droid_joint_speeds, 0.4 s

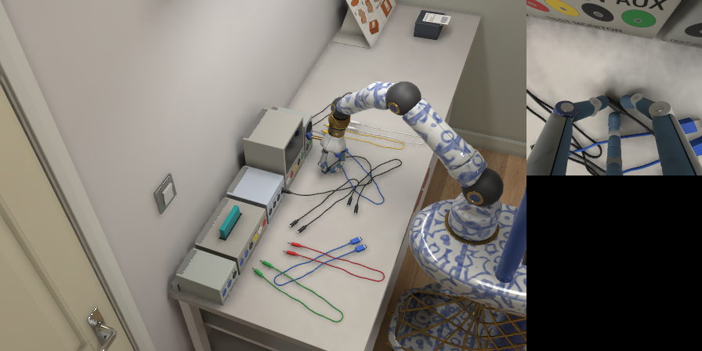R joints 12 48 -15 87 -145 -51 -118, 580 -137 837, 11 24 -97, -28 -92 -26, 20, tips 0 -18 146, 16 9 146, -16 9 146. Torso joints 512. Base. Camera 68 1230 2287, 35 -61 -71, -90 -43 -8

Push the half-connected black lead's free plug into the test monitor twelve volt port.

[-0.05, -0.01, -0.02, 0.02, -0.02, 0.03, 0.04, 0.85, 0.000, 0.000, 0.000, 0.000, 0.000, 0.000, 0.000, 0.000, 0.000, 0.000, 0.000, 0.000, 0.000]
